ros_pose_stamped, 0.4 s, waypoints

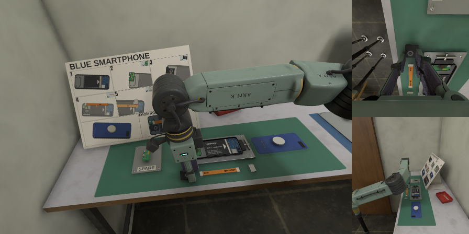R 554 372 22, 1 -11 -99, 99 10 0, 23. Camera 249 354 443, 79 10 -60, 5 -99 -11
pose: {position: {x: 0.5545, y: 0.3716, z: 0.0221}, orientation: {x: 0.668, y: 0.742, z: -0.037, w: 0.041}}
gripper: {position: 0.0231}

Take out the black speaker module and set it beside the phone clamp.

pose: {position: {x: 0.5540, y: 0.3714, z: 0.0213}, orientation: {x: 0.668, y: 0.742, z: -0.037, w: 0.041}}
gripper: {position: 0.0381}
